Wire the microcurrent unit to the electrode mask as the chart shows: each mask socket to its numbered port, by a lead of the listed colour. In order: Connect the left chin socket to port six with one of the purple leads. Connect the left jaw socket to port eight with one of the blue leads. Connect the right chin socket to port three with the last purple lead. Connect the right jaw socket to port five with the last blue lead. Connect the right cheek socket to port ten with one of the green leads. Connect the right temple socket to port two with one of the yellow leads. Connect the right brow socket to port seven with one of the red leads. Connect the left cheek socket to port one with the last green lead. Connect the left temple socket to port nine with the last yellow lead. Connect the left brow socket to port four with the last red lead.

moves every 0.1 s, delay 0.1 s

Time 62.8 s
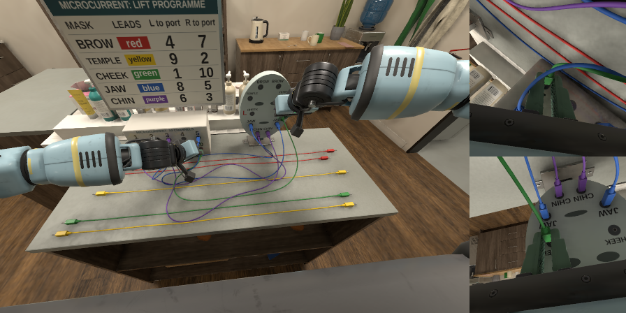C547 R540583377494577564401501489011e606527298 L465613361530566568413549491011e387554282

R499500511 L499500510
R499499512 L499500511
R499499514 L498500513
R499499514501500501500 L498500513e505496504
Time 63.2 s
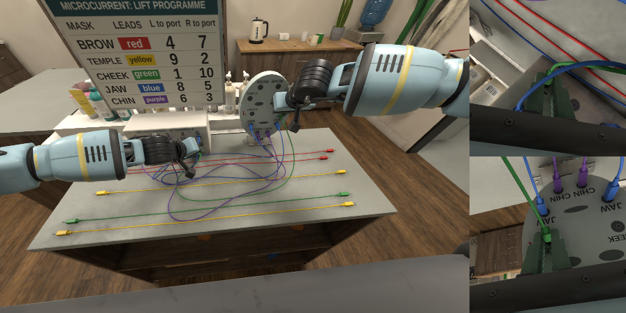C547 R539584380494578563401501489011e603528301 L465614365531567568413549491011e388553284

R499499514 L499500513
hold
L499500508
hold
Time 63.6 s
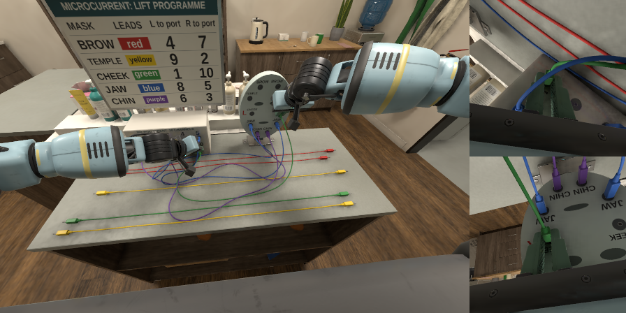C547 R539584382494578562401501489011e602528301 L464613366531567568413549491011e389552285

R500499509
R500500504 L499500503
R501500499 L500500499
R501499498 L500500498
hold
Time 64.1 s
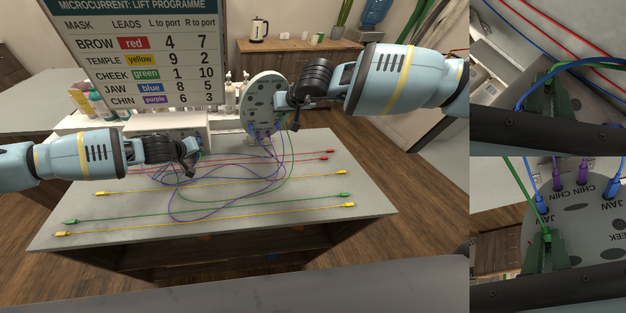C547 R539584380493577564401500489011e604528299 L465613364530566569413549491011e388553283

hold
R500499500500500500510 L499500500500500500510
L499500500500500500506
hold
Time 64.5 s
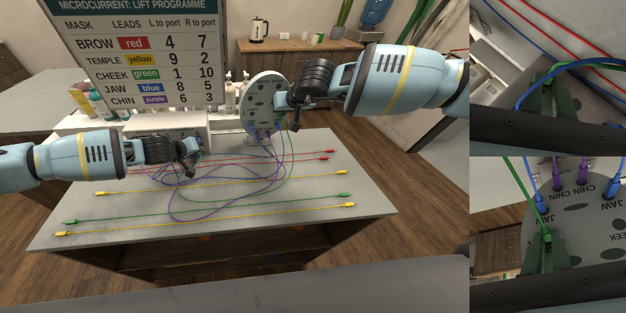C547 R539583380493577564401500489021e604528300 L464614365531566569413549491019e388553283

R500499498 L500499498
R501496495 L499496494
R501492491 L497492489500499500500
R502488485500503500500 L494488483499497501500
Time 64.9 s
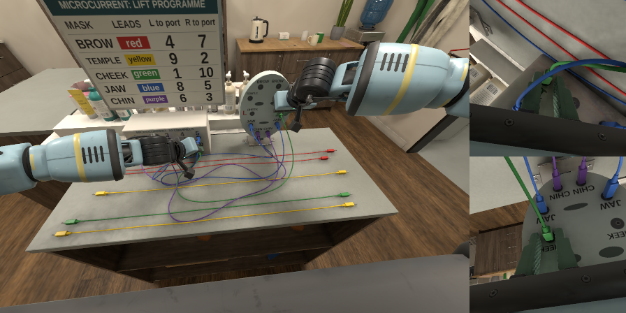C547 R539582378493577564401500489021e605527298 L464612362530566569413549491017e386552282

R504485481500506499500e505487493 L492485479498494502500
R507484479500511499500 L489482479497489503500
R511487477500515500500 L486480479496486503503e497484497
R517492477500517500500 L483479480495484504500e498481498
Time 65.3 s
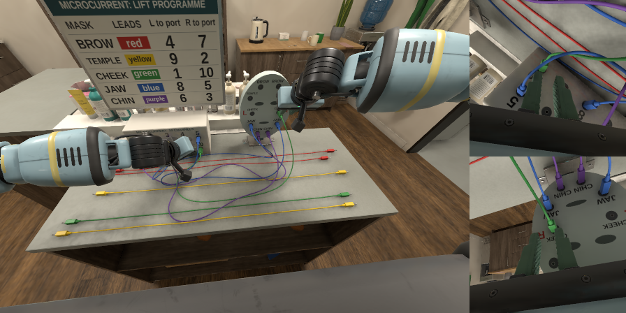C547 R542575369503577564400501504021e607522296 L459604353518570569414545476020e383548279

R523497478500518500500 L481479481495483504500e500482499
R527504480499518500500 L476482481495482504500
R529507483500517500500 L471486482495482505500
R530511487500517500500 L467494484494483505500
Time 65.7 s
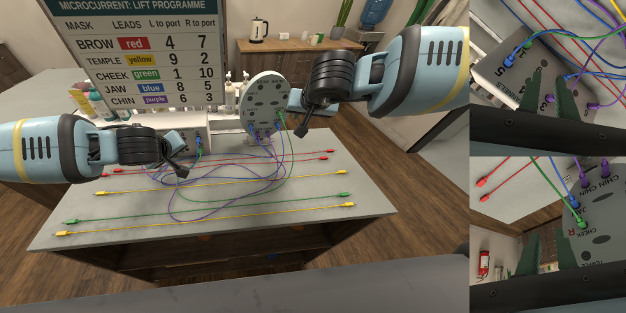C547 R554576361520576561405500530021e611522293 L449597345496575566421538452020e381541278

R530513490499517500500 L464500486494483504500e493494493
R530514491499517500500 L463504488495483504500e493495493
R530515490500517500500 L463506488495483504500e495498494
R529516490500518500500 L464506488495483504500
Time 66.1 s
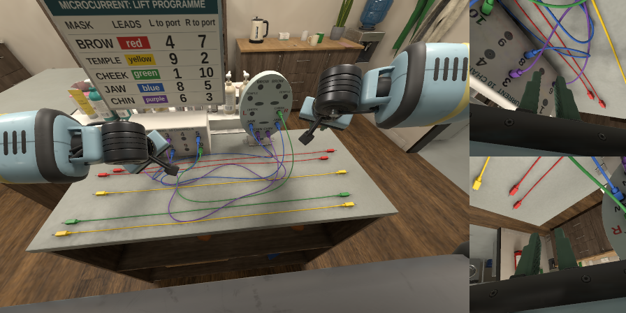C547 R567582356534577554416500554021e615524291 L433598339476579556434529431020e378540274

R528518491500518500500 L464507488495482504500
R527519491500517499500 L464508488495483504500
R526519491500517500500 L465508488495483504500e494500494
R525521491500517500500 L465508488495483504500
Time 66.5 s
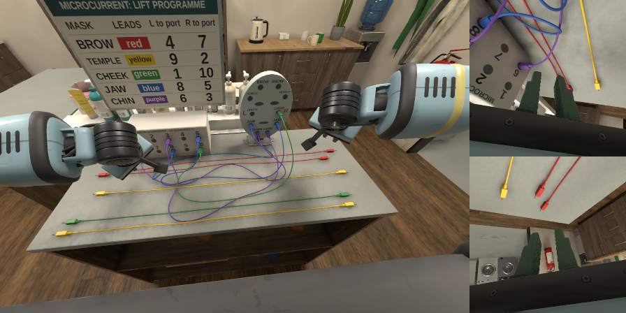C547 R579590352548577543433500574021e617529290 L418601333459581542453520414020e375541271

R524523492500517500500 L466508488495483505500
R522524492500517500500e499509503 L466510487494483505500
R521525492500517500500e499509503 L466512487495483504500
R520525492499517500500e498511504 L467513488495483504500
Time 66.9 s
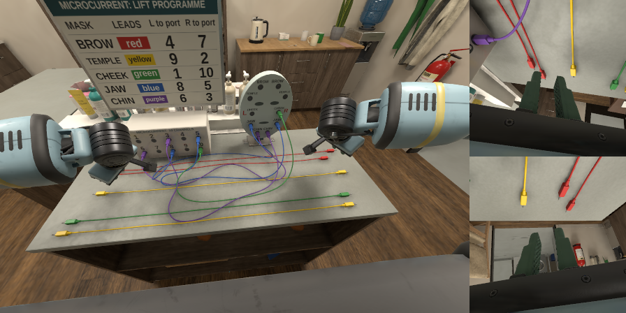C547 R589600348557576530454500589021e618533291 L403605328445581523476511404020e373542269

R519525492499518500500 L469513487495483504500
R516522493500517500500 L473511489495483504500
R513518494500516500500 L477510490495484504500
R509513495500514500500 L483507492496486504500
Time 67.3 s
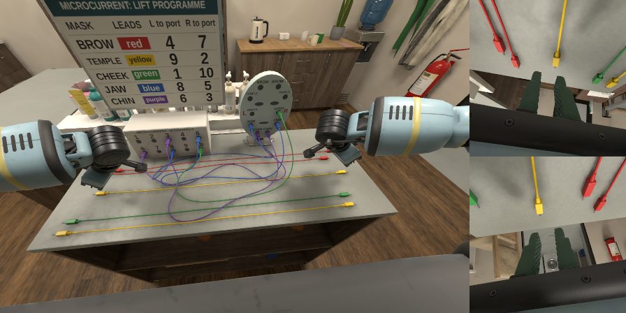C547 R596610345563576514478501598021e617538293 L390611323438578502501503400020e373546268

R506509496500512500500 L488504494497489503500
R503505498 L494502497498494501500
R501501500
hold
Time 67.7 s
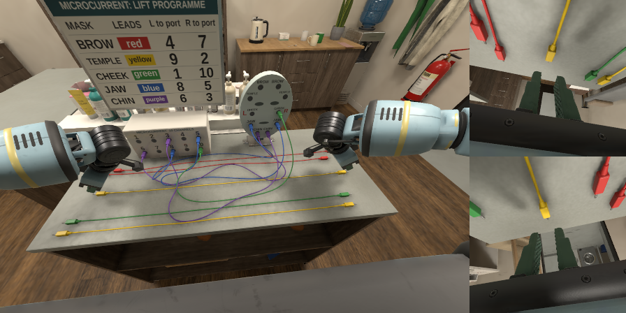C547 R598613345564576507489501599021e616540294 L387612321436577492511500401020e373547269

hold
R502512501 L498512501e502502502
R504524501501500501500 L496524501e503507504
R504526501 L497525501
R502519501 L499519500501500500500
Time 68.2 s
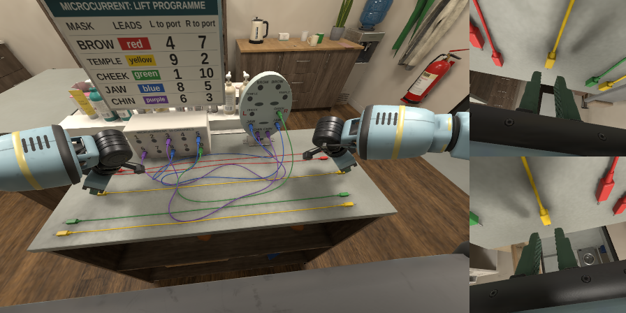C547 R599619344564577507489500599021e616543294 L386618321436577492511499401020e374549270

R500509500 L500509500
hold
hold
R500500500500500500479 L500501500500500500480
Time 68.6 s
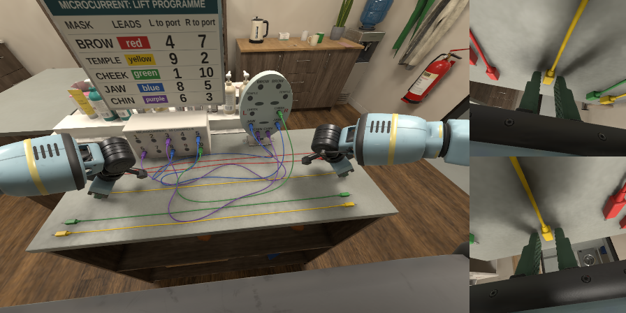C547 R599622345564577508489500599021e615544294 L386621321436577493511501401020e374550270

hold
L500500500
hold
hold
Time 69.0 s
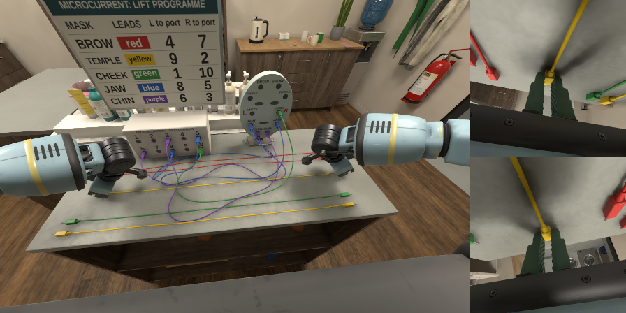C547 R599622345564577508489500599011e615544294 L386622321436577493511500401011e374550270

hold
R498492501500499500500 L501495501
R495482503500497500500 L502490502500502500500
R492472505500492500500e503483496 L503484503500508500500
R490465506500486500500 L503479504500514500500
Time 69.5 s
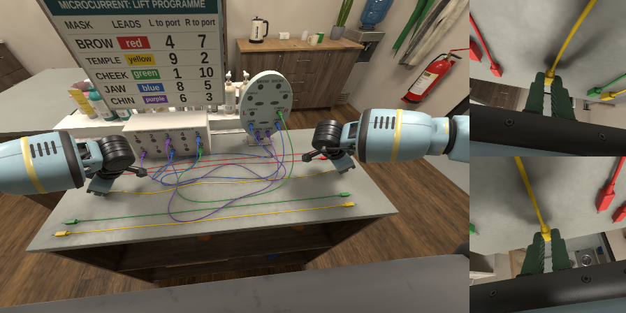C547 R597615346563577511483500598011e616541293 L387618322436577497506500400011e374548269

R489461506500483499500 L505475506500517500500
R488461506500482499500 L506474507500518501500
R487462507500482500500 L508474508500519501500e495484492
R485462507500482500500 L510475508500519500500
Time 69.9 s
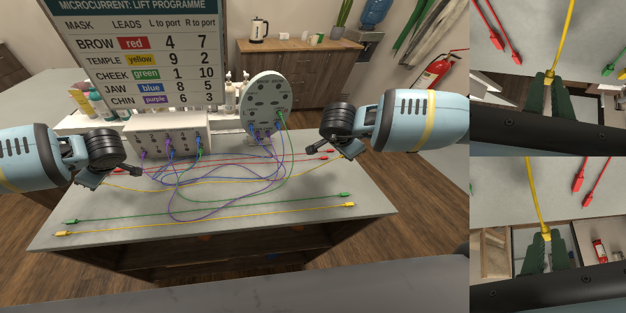C547 R592599349558577528457500590011e619533290 L390607325437576514479500402011e371543266

R484461507500482500500 L512475508500518500500
R485463506500482499500 L514477508499518500500
R485462506500482499500 L516476509500518500500
R484461506500482500500 L517478510500518500500
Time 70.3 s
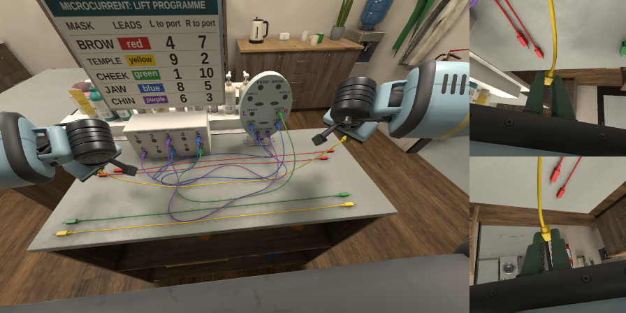C547 R585582352549576542434500575011e621527286 L396596329443576531453500412011e369538263

R484461506500481500500e504484489 L519480510500518500500e499489497
R484462506500481500500 L521482510500518500500e500489498
R481463506500482500500 L524485511500519500500e501493500
R478465507500482500500 L526488513500519499500e503493502
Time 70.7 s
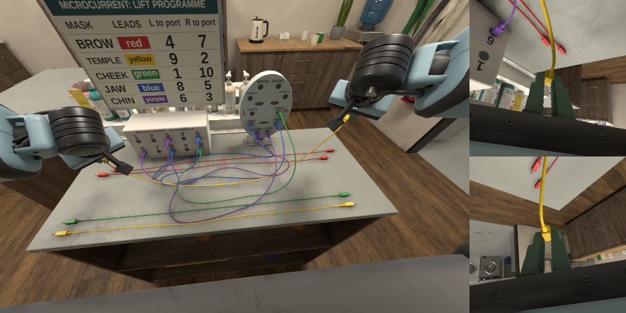C547 R577565354535576554416500554011e622520281 L405588333453576545430500428011e369534262

R472472508500482500500 L527494513500518499500
R466476510501482500500 L527496513501518500500
R462487511500482500500 L525501514500519500500
R460494512500481500500 L523501516500519500500
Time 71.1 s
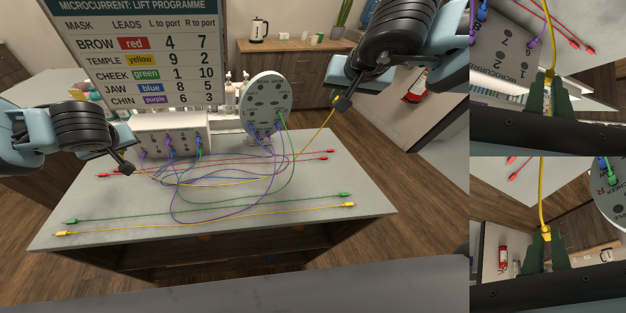C547 R563555358519577562404500529011e618516284 L416586339468576556413500450011e371533264

R461498514500481500500 L519501518500518500500
R464500517500482500500 L516502519500518500500e500501501
R471502520500482500500 L513502518500518499500e499501499
R477503522501483500500 L510502516501517499500e497502497
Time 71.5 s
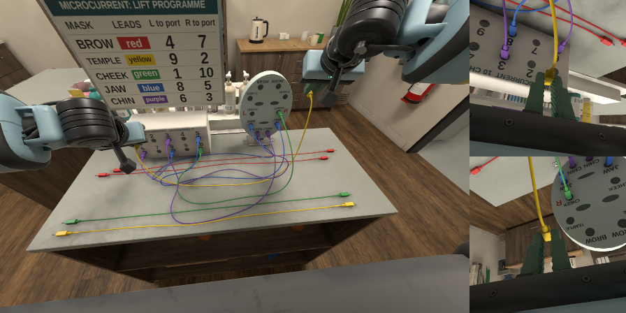C547 R548555365502577564400501502011e612516289 L424587347484576563403499476011e372534265

R485502519501488500500 L506501512501513500500e498502498
R491501514500493500500 L504501509500507500500e501499501
R495499507 Le501499501
L501500501500501500500
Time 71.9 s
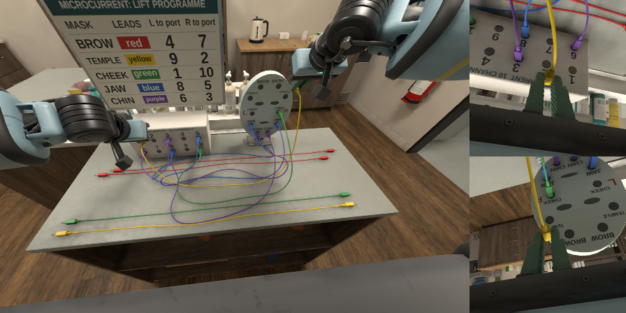C547 R543556372494577564401501489011e609517292 L426587351492576565401500488011e372534265

hold
hold
hold
hold
R500512501 L499512501
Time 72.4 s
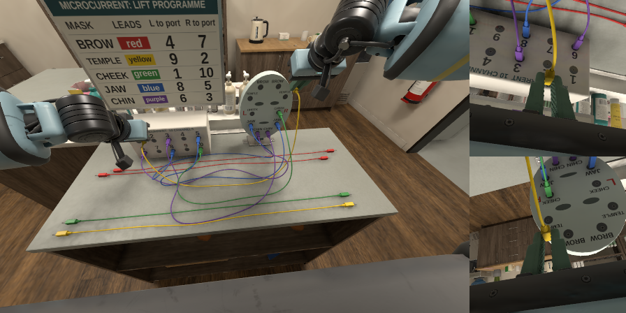C547 R543556372494577564401501489011e609518292 L426587351493576565401500489011e372534265

R500523503 L499524502
R501529506e502510503 L499529504
R500526508e500509504 L499526507
R499517509e496505505 L499517510
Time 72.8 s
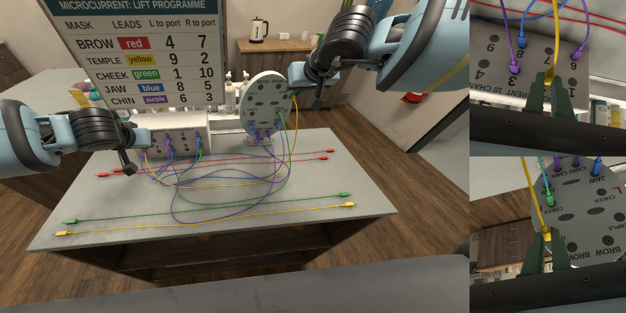C547 R543565373494577564401501489011e609522294 L425597353493576565401500489011e372539267

R499506512 L499506512
R499500512 L499500512
R499500511500499501500 L499500511
R499500511 L499500511
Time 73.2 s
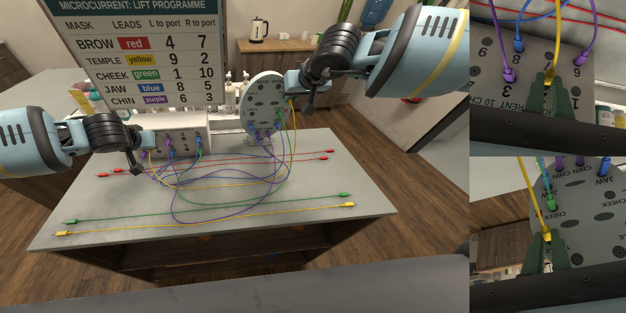C547 R542568378493577564401501489011e607522296 L425600358493576565401500489011e374540270

R500499512501500500500 L498500511
R499499514 L498500514
R499499515 L498500514e506497506
R499500515 L498500514
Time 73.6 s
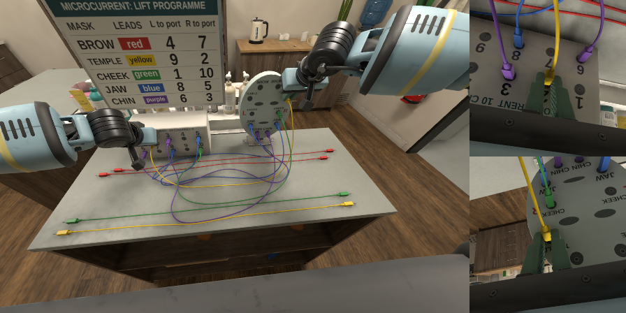C547 R542569382493578563401500488011e604523299 L424600362493576564401500489011e376540273

hold
hold
R500500504 L499500504
R501500499 L500500499
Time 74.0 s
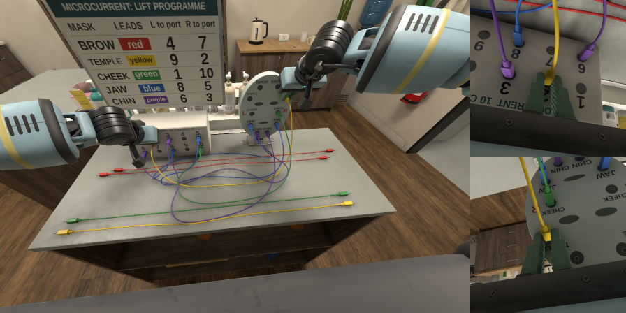C547 R542569382493578562401501488011e605523299 L424600362493577564401500489011e376539273

R501500498 L500500498
L500500498
hold
hold
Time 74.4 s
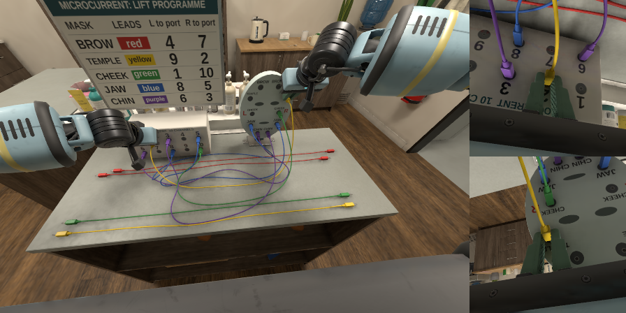C547 R542568381493576564401500488011e606523297 L425600361493576565401500489011e375540271

R501500500500500500510 L500500499500500500510
L500500500
L500500500
R500498498 L500499498
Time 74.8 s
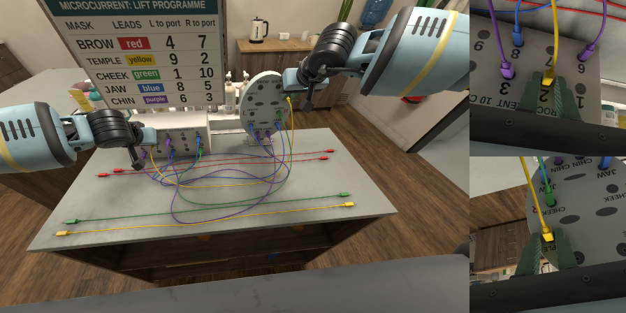C547 R542569381493576564401500488021e606523297 L424600361493575565401500489021e375540271

R500491490 L501495493
R503483480500501500500 L501490489500499500500
R510478471500503500500 L500485483500496500500
R519481468500507500500 L500483478500493500500
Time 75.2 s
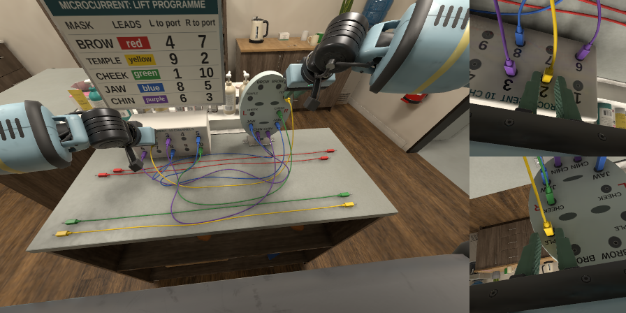C547 R544562373494576564400500490021e610520293 L425596356491576565401500487021e374538269

R533497476500512500500e520496481 L495484475499488500500e496490493
R545514488499517500500 L487488474499483500500e496491493
R549525499499519500500 L477498479500481500500e494497492
R547531504499520500500 L469506486500481500500
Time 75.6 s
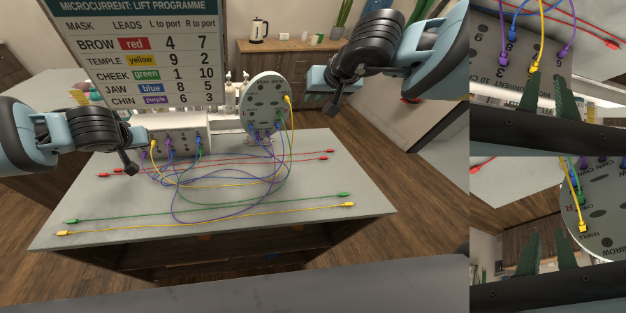C547 R561566367508576564401500513021e619522286 L419591346477576561406500465021e371535266

R544535506500520500500 L464513493499481500500
R541535506500520500500 L464515498499480500500
R537540506500519500500 L466519501499480500500
R535543506500519500500 L468520504500481500500e503508505
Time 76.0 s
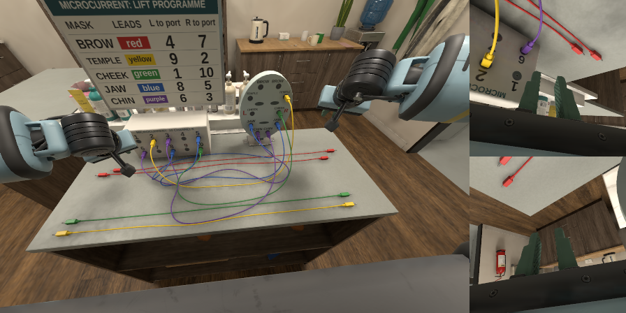C547 R580581369526577559409500541021e622529286 L404597344461577551421500439021e370539264

R531545505500520500500 L471522508500481500500e507507510
R528546505500520500500 L475523510500481500500e511509515
R526547505500519500500 L478522510499481500500e513510517
R523543505500518500500 L482518509500482500500
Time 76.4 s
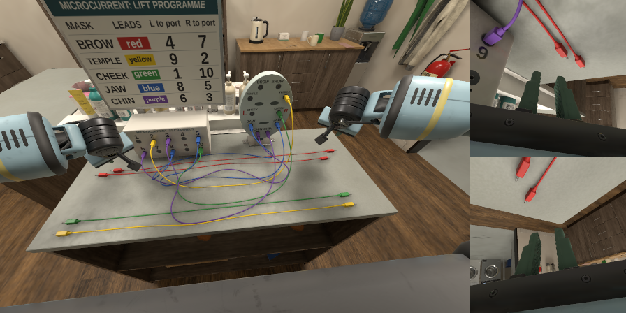C547 R593602371543577548425500566021e619536290 L393607347448577538441500419021e374543269

R518534503500516500500 L487513506500484500500
R512523502500513500500 L491509503500487500500
R507511501500507500500 L496504502500493500500
R502503500
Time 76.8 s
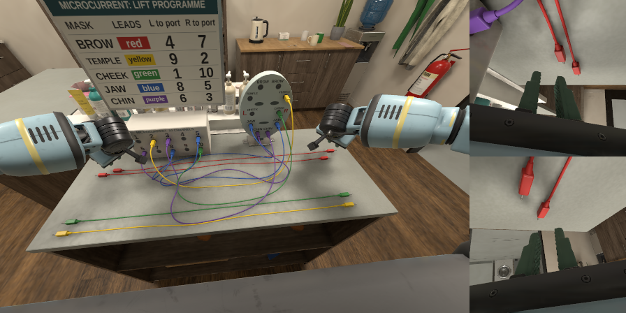C547 R598613373551577539439500579021e615542294 L388612349442577527458500409021e377546274

L500500500
hold
hold
hold
R499512501500502500508 L497510495500498501509
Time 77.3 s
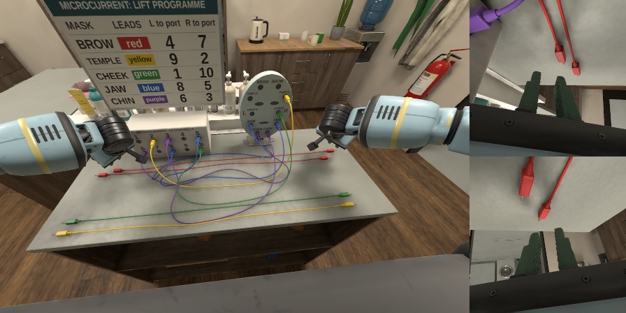C547 R598613373551577539439500579021e615542295 L388612349442577527457500409021e378546274

R498523503500503500500e489508509 L495521490500496501500
R498525503 L496524492500496501500
R499518501 L499517498
R500511499 L501511499500500500500
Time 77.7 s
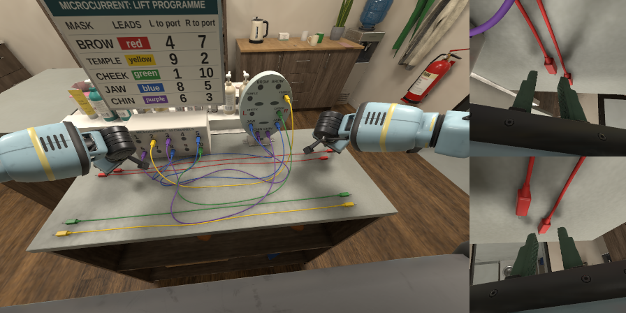C547 R598621373552577538441500581029e611546297 L387620347440576525462500408030e378550274

L500503500
R500500500
L499500500500500500470
hold
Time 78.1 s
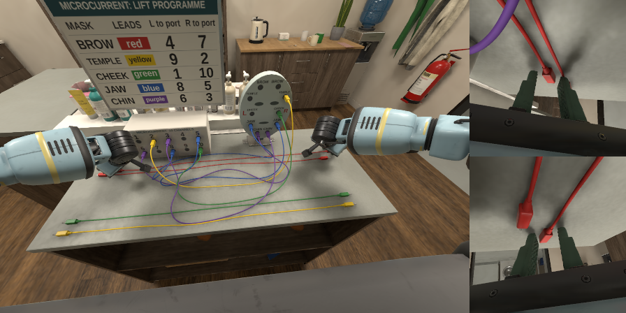C547 R598623373552577538441500581029e611546298 L387621347440576525461500408030e378551274

hold
hold
R500500500500500500471
hold
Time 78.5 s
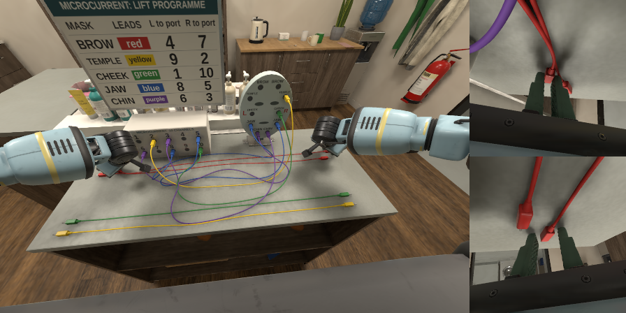C547 R598623373552577538441500581029e611546298 L387621347440576525461500408011e378551274

hold
hold
hold
hold
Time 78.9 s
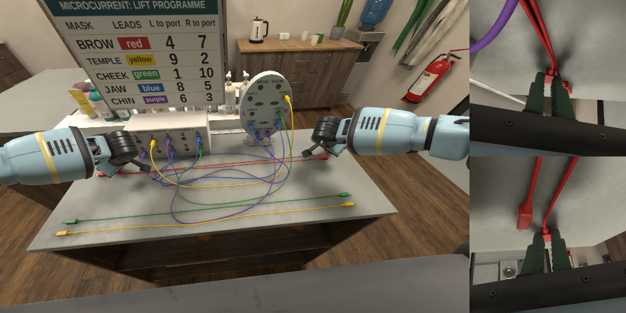C547 R598623373552577538441500581011e611546298 L387621347440576525461500408011e378551274

R497487499 L501494499500501500500
R493473497500498500500 L502486498501502499500e495490495
R487460496500493500500 L504476498503507496500e487485486
R484453495500489500500 L506471497504513494500e481485479
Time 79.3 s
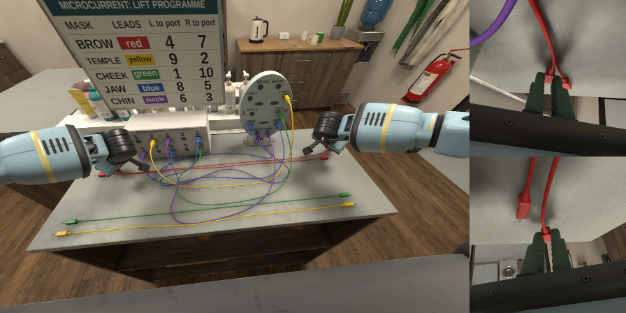C547 R596615372551577539439500579011e613541295 L388617346442577527459501409011e375547271

R482449495500486499500 L508468496505516494500e478486473
R481450495500485499500 L510468494505517493500e479488471
R481449495500485500500 L512467493505517493500
R481451494499486500500 L515470491505517493500
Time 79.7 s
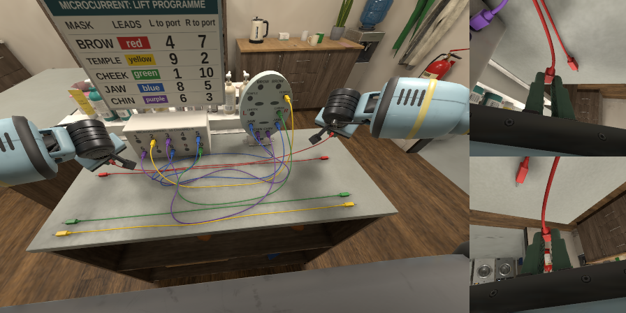C547 R588593370542576550423500564011e619532290 L391603344458579545439513422011e366541259

R481450495500486500500e506480489 L519472490505517493500
R481451494500485500500 L523476490505517493500
R480451494500485500500 L527485498505517493500
R480452494500485500500 L530495508505517492500
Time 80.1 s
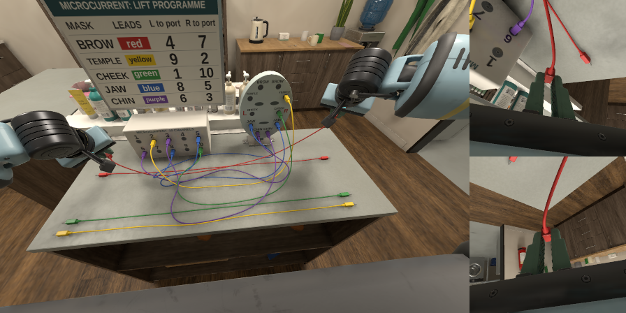C547 R579572368530576557411500546011e621524285 L400592340480578560423525441011e361540249

R478452494500485500500e498481493 L525501519505517492500
R473455494500485499500 L519503526505517493500
R464463493500485499500 L516508524505517493500
R456473492500485500500 L515514518505517493500
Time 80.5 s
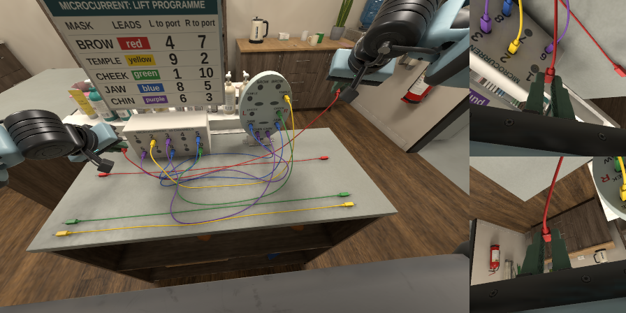C547 R568551365516576563403501524011e619517284 L411592349504574567414537465011e362543251

R449485493500485500500 L513518511505516493500e499507499
R447494495500485500500 L512518507505515493500e499506499
R451501505500486500500 L511517504504511495500
R460502515500486501500e479497515 L509515503502505497500
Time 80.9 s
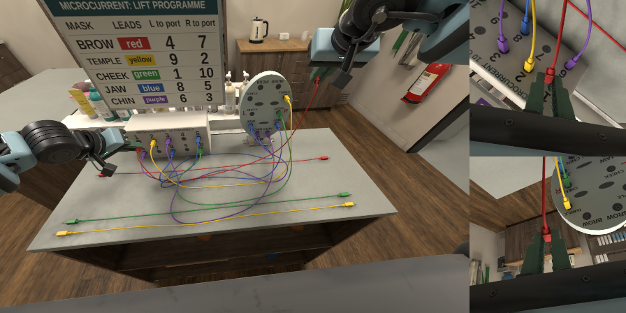C547 R546545362502576565400501502011e610513289 L416599353527567569413547488011e362546251

R472503520500490501500 L508513503500502499500
R484503518500494500500 L507511503
R493502511 L504506501
hold
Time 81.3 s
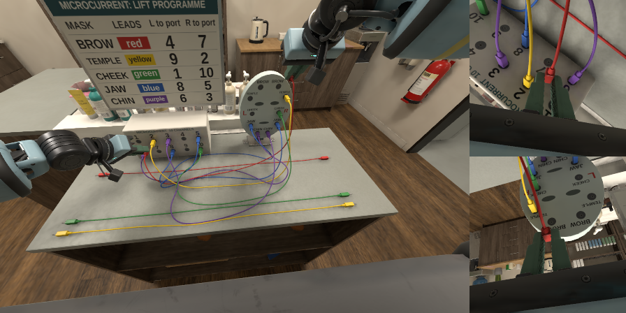C547 R536547370494577564401501489011e604513293 L420604354530567568413549491011e363547253

hold
hold
R500512502 L504508501
R499523503 L508516502
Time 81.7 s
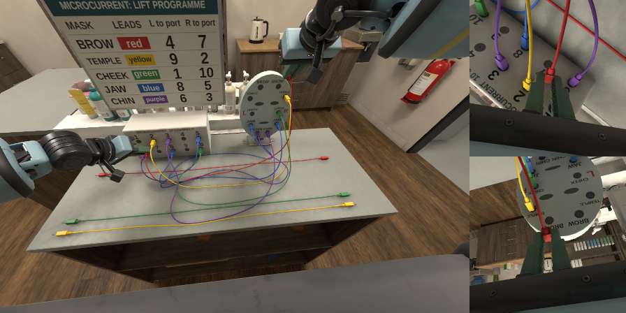C547 R535547370494576564401501489011e604513294 L420604354530567568413549491011e363548254

R499529505 L511520502
R499525507 L510518503
R499516510 L506512504
R499506512 L502505506
